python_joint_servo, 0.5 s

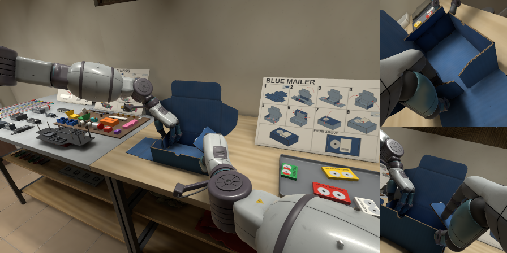R joints 34 57 -64 123 -47 -38 110, 578 -102 939, 61 41 -67, 70 11 70, 14, tips 22 34 152, 23 83 155, 9 55 84. L joints 83 40 -94 80 113 -48 -69, 712 114 873, 7 -2 -100, 3 100 -2, 0, tips 19 -47 152, 28 -64 153, 6 -65 153. Torso joints 548. Base. Camera 116 -264 1279, 82 38 -43, 40 -92 -4
right.servo_j([0.596, 0.991, -1.119, 2.152, -0.829, -0.668, 1.917])
right.gripper.move(0.014)
right.move_thumb(0.022, 0.034, 0.152)
right.move_index(0.023, 0.083, 0.155)
right.move_middle(0.009, 0.055, 0.084)
left.servo_j([1.455, 0.693, -1.647, 1.396, 1.979, -0.839, -1.196])
left.gripper.move(0.000)
left.move_thumb(0.019, -0.047, 0.152)
left.move_index(0.028, -0.064, 0.153)
left.move_middle(0.006, -0.065, 0.153)
torso.move(0.548)
base.move(0.000, 0.000, 0.000)

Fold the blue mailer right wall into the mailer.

right.servo_j([0.955, 1.068, -1.359, 2.121, -0.280, -0.415, 1.506])
right.move_thumb(0.021, 0.033, 0.154)
right.move_index(0.023, 0.082, 0.154)
right.move_middle(0.009, 0.054, 0.089)
left.servo_j([1.451, 0.680, -1.653, 1.376, 1.977, -0.848, -1.204])
left.move_thumb(0.024, -0.073, 0.142)
left.move_index(0.029, -0.048, 0.147)
left.move_middle(0.007, -0.058, 0.150)
torso.move(0.546)
